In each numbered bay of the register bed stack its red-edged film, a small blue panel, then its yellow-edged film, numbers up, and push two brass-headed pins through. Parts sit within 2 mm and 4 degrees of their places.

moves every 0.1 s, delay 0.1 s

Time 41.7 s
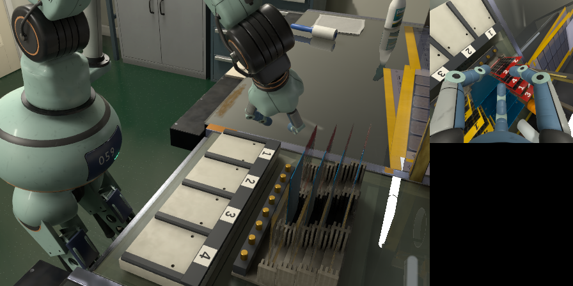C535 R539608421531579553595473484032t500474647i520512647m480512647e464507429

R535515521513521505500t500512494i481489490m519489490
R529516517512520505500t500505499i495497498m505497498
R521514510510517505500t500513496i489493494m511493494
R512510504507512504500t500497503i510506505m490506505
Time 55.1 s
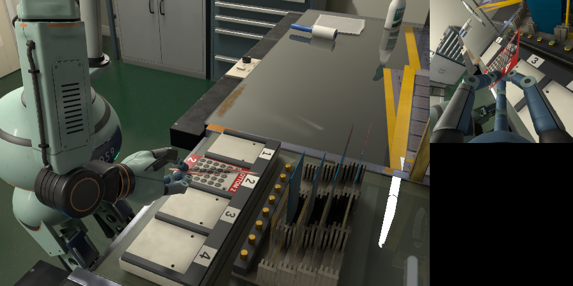C535 R480632401568536563496588454000t500491646i505503646m495503646e436529386

R454524492516532495500
R458524493516531494500
R467523494515529494500
R476520496513526495500
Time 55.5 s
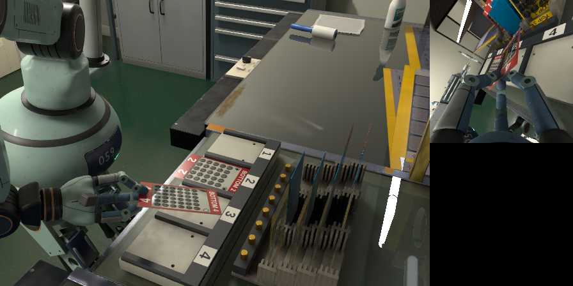C535 R460642396596515525489598485000t500491646i505503646m495503646e410547374

R484518498511522496500
R490516499509518496500
R495512499507513497500
R499508499505509498500
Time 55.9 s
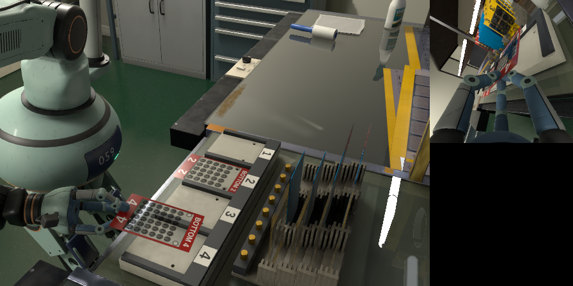C535 R455648394600507500493600500000t500491646i505503646m495503646e399562371

hold
R500502500
R500500500500500500500
hold
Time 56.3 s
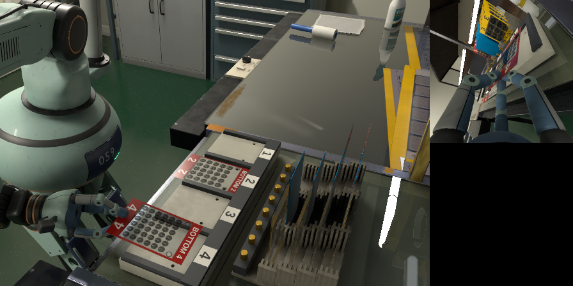C535 R455650394600506495494600504000t500491646i505503646m495503646e398564371

R500501500
R502508499498502499500
R504514498497504499500
R504515498498503500500
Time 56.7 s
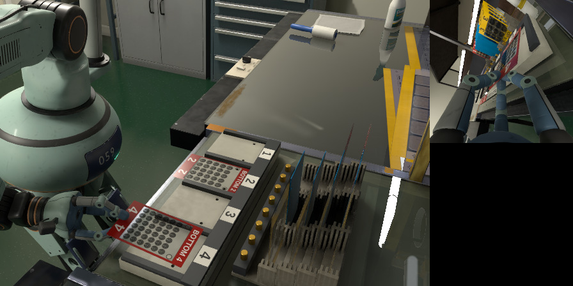C535 R456653394600505492495600502000t500491646i505503646m495503646e399569370

R503512497499501501500
R503510498499500502500
R503509498500500503500
R502506499
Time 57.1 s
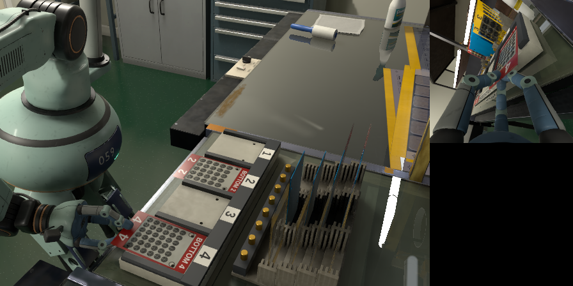C535 R457658392599507491493600501000t500491646i505503646m495503646e401572370

R501502500
R500500500500500501500
hold
hold
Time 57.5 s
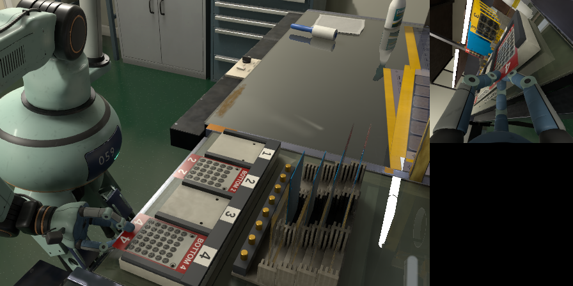C535 R457658392599509491492600501000t500491646i505503646m495503646e401572369

R500500500500500503500t500513493i484491489m515491490
R500500500500500506500t500504498i494497497m505497497
R500499500501500506500t500499500i501500500m499500500
R500500501501500505500t500497500i503501500m497501500
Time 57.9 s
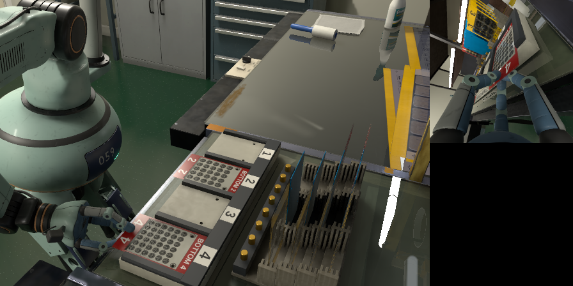C535 R457659393599515491485599502001t500490647i506504647m494504646e402568370

R500500500t500495499i504502499m496502499
R498500501t500488500i510505500m490505500
R488500505t500489500i510506500m490506500
R479498510499500499500t500494501i508504501m492504501
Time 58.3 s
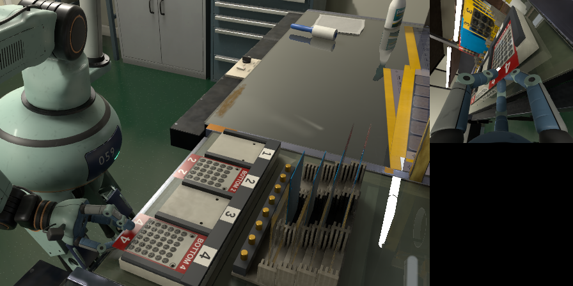C535 R454659394598517491483599502022t500478646i515509646m485509646e399567370

R479491511496496498500
R485483510492492499500t500501500
R501473510487485500500t500501500
R517465509483478500500
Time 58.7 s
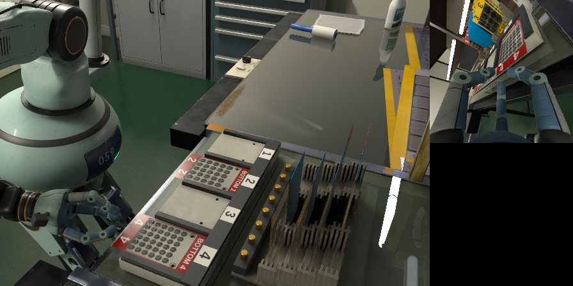C535 R450652399599515501485598488025t500479647i517510647m482510646e392559373

R533463508481474499500
R544467507480473498500
R553470507480473498500
R557473506481475497500
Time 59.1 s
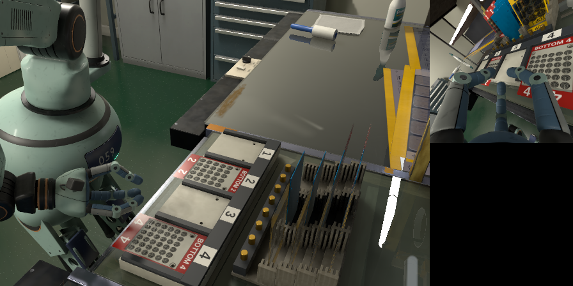C535 R467637403592520534497590456025t500479647i517510647m482510646e420539378

R560475506482476496500
R562476506482477496500
R563477507481479496500
R563477508481480496500
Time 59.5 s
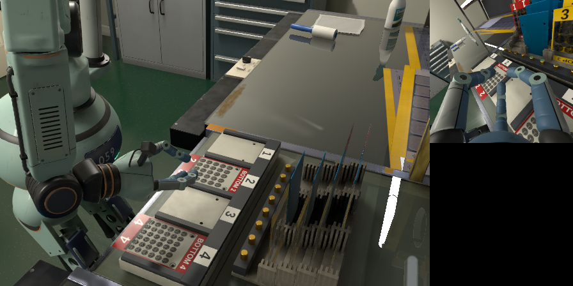C535 R493627407576529558521574436025t500479647i517510647m482510646e446525393

R564477509481480495500
R564478509480481495500
R563479510480483495500
R563479511480484494500
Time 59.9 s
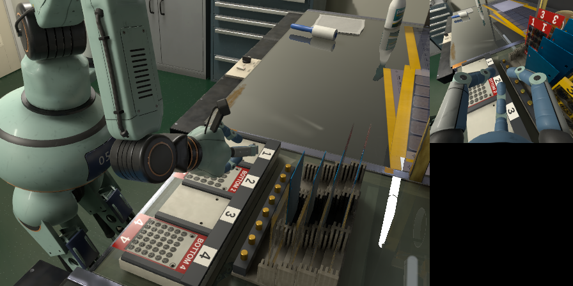C535 R521617411559544567546551427025t500479647i517510647m482510646e460517409

R564480511479484493500
R563481511478484493500
R562483512478484493500
R556486511478486493500
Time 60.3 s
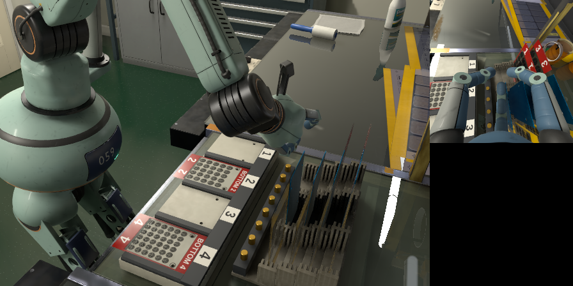C535 R547609417547560564568521430025t500479647i517510647m482510646e469516420

R550490509479487493500
R541495508481488494500
R532500505483489495500
R522502503485491497500
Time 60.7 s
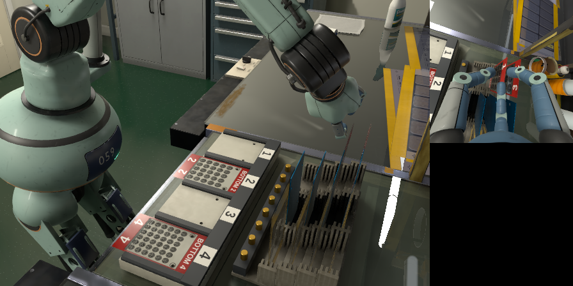C535 R566607420541574553582496443025t500479647i517510647m482510646e476519426

R514504501489493498500
R508504500492495499500
R503503500496497499500
R501501500
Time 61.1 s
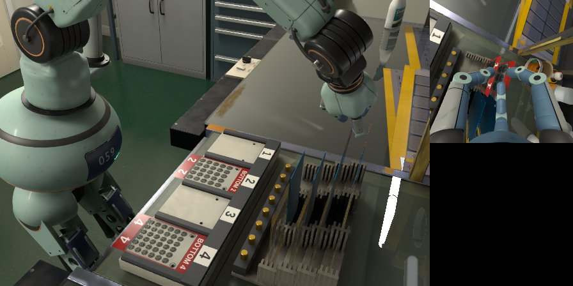C535 R570609420538579547586487451025t500479647i517510647m482510646e478520428

hold
hold
R499512500499500500500t500505500i495497500m504498500
R498523500
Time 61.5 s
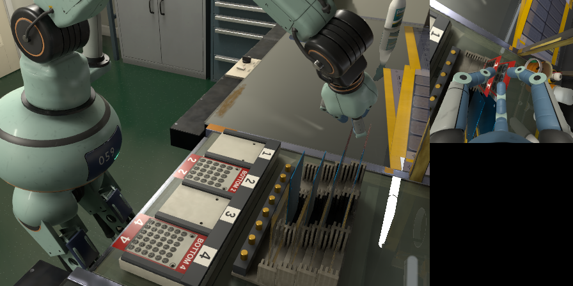C535 R570611420539580546586487451024t500480647i517510647m483510647e479521428

R499524500t500505500m504498500
R500518499t500505500i495497500m504498500
R499511500t500505500i495497500m504498500
R499507500t500505500i495497500m504498500
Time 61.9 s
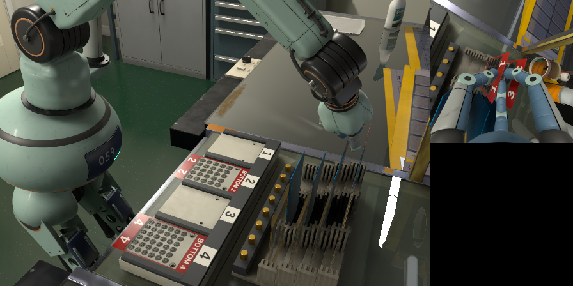C535 R569619420539580546586487451009t500488647i510506647m488507647e481524427

Rt500505500i495497500m504497500
Rt500505500i495497500m504497500
Rt500500499i495497499m504497500
Rt500502499i497497498m502499499
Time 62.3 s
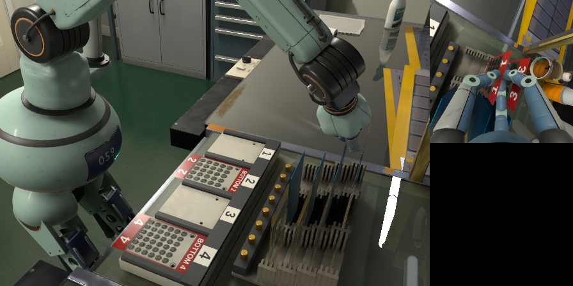C535 R569619420539580546586487451003t500490648i507505648m491505647e481524427

Rt500509495i490493493m509495494
R500498500t500516491i484489487m516491488
R500490500500499502500t500519489i478487483m520488485
R500480500501498503500i479487484
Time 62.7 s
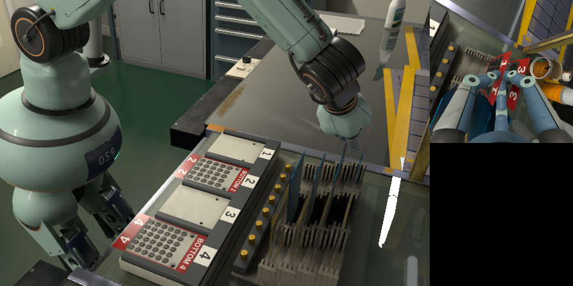C535 R569618420537580547587488452000t500492646i505504646m493504645e481524427

R500471501502496505500i480487484
R499466503502494506500
R495473516498489506500
R489483531492483506500
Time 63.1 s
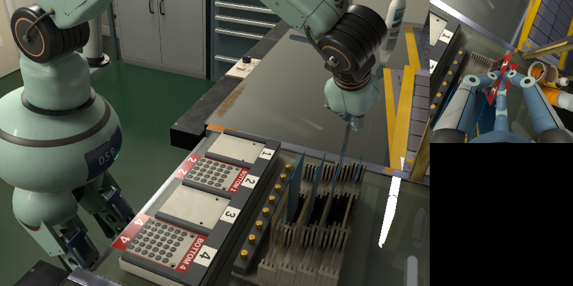C535 R567605425523584549593495464000t500492646i504504646m494504645e481522429

R480494544487479508500
R473502550483477511500
R468508548481476513500
R464512544479475514500
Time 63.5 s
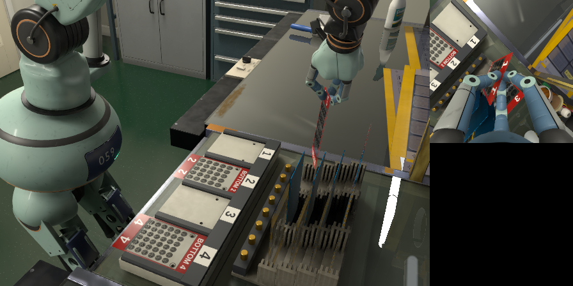C535 R556606442498594533600504493000t500492646i504504646m494504645e480515443

R463515538478475514500
R461518535476475515500
R461520531476474515500
R461521529476473515500
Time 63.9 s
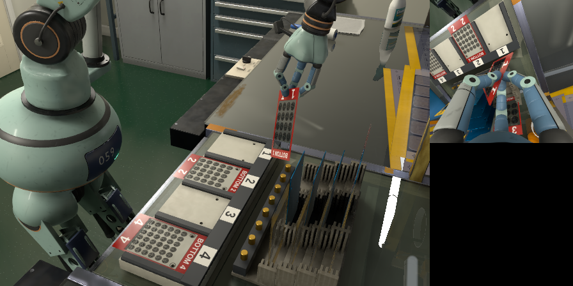C535 R539613456473596494593528524000t500492646i504504646m494504645e480513459

R461523526476473515500
R461525524476473515500
R462526522477473514500
R463527520477472514500
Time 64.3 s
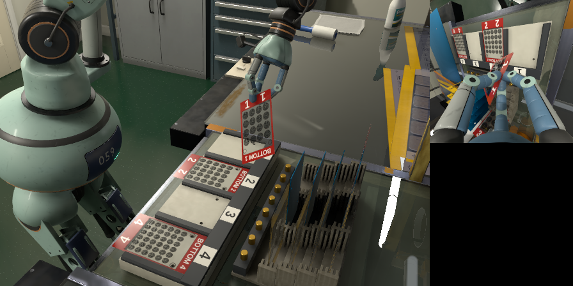C535 R523623465465578448569558543000t500492646i504504646m494504645e483517476

R462528519477471514500
R463528517477471513500
R464529515477469513500
R466528513478469513500
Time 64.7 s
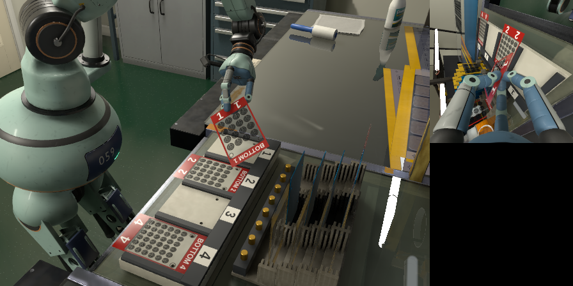C535 R507634471485548413534585541000t500492646i504504646m494504645e485529498

R469527511479470512500
R473526509480470511500
R478522506482472509500
R483518503484476508500
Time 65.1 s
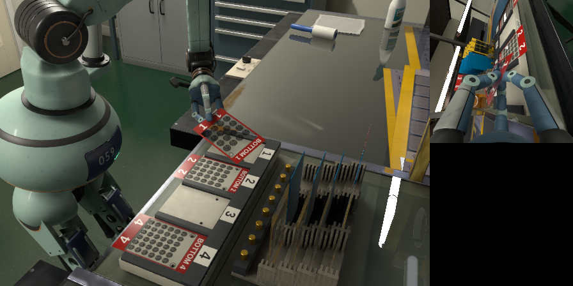C535 R497644476522519404504598521000t500492646i504504646m494504645e481547520

R488515501487480507500
R493512501490483505500
R496508500493487504500
R498505499495491503500
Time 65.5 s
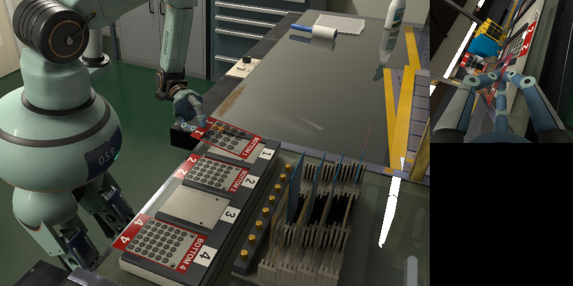C535 R494649476545507411492600504000t500492646i504504646m494504645e477559529

R499503500497495501500
hold
hold
hold
R502508498499501500500
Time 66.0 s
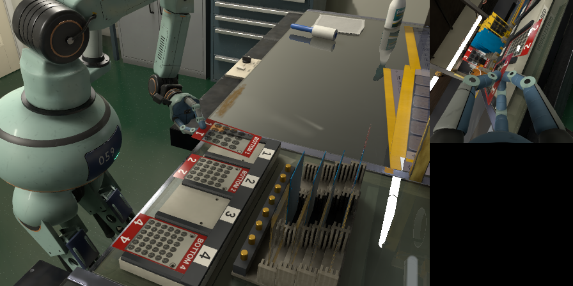C535 R494650477549505413491600501000t500492646i504504646m494504645e476561531

R505515497499502499500
R506516497501501498500
R504512498504501498500
R503510498505500498500
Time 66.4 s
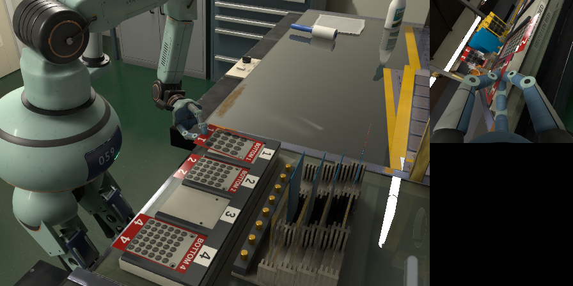C535 R496656475548505412493600502000t500492646i504504646m494504645e479567529

R503508499505500498500
R502505499
hold
hold
